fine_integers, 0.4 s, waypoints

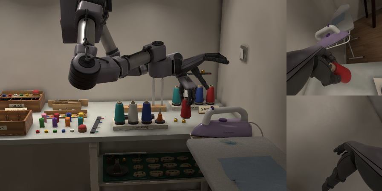R 506 -353 419, 80 -19 -57, 58 4 81, 96, tips 15 -12 123, 26 105 124, 5 106 125, -16 106 122, -40 102 103. L 521 178 155, 0 0 -100, -49 87 0, 36, tips 14 -19 125, 23 -70 126, 5 -71 126, -11 -40 58, -27 -38 54. Base. Camera 84 -1675 704, 11 96 -26, 99 -11 1
50595,-35330,41861,16348,15476,6519,9600,1501,-1207,12306,2592,10545,12443,500,10635,12531,-1610,10621,12173,-3973,10204,10317,52137,17811,15452,-8026,30327,49,3590,1442,-1941,12454,2251,-6984,12571,500,-7078,12551,-1150,-4039,5834,-2720,-3786,5390,0,0,0

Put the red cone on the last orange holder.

50600,-35345,41906,16285,15452,6589,9600,1499,-1201,12307,2591,10539,12445,500,10631,12533,-1610,10615,12175,-3972,10200,10320,45082,20023,21181,-8055,30391,14,2090,1598,-3797,12050,2155,-6016,12361,500,-6081,12230,-1145,-4120,5680,-2733,-3941,5124,-55,-8,0
